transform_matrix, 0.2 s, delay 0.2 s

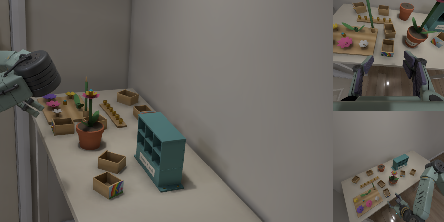R 503 367 105, 75 17 -64, 28 -96 8, 76. Base. Camera 645 -1154 746, 18 90 -39, 98 -16 8
matrix: 0.597 0.284 0.750 0.503 0.243 -0.955 0.168 0.367 0.764 0.082 -0.640 0.105; gripper: 0.076
base: 0.000 0.000 0.000

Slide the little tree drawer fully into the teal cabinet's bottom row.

matrix: 0.561 0.211 0.801 0.536 0.124 -0.977 0.170 0.377 0.819 0.004 -0.574 0.083
